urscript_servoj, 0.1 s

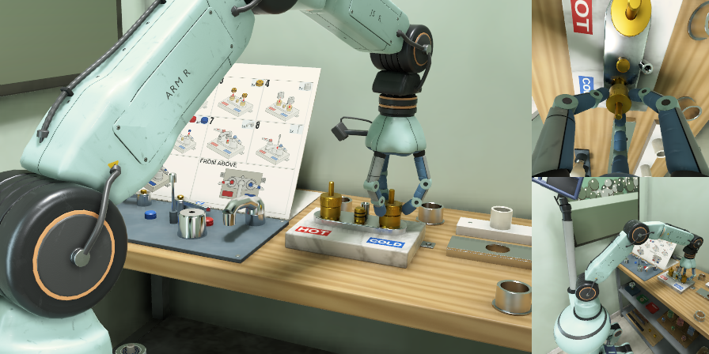R joints 11 32 71 2 67 3, 565 -109 64, 0 0 -100, 97 -26 0, 33, tips 0 -27 147, 19 11 147, -21 12 147. Torso joints 190. Base. Camera -411 -476 387, 82 51 -26, 53 -85 1
servoj([0.1883, 0.5573, 1.2405, 0.0327, 1.1620, 0.0597])
rq_move(196)
set_thumb([0.000, -0.027, 0.147])
set_index([0.019, 0.011, 0.147])
set_middle([-0.021, 0.012, 0.147])
set_torso([0.190])
set_base([0.000, 0.000, 0.0000])

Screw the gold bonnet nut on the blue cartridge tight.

servoj([0.1884, 0.5571, 1.2416, 0.0325, 1.1616, 0.0596])
rq_move(229)
set_thumb([0.000, -0.007, 0.138])
set_index([-0.004, -0.003, 0.132])
set_middle([0.004, -0.002, 0.133])
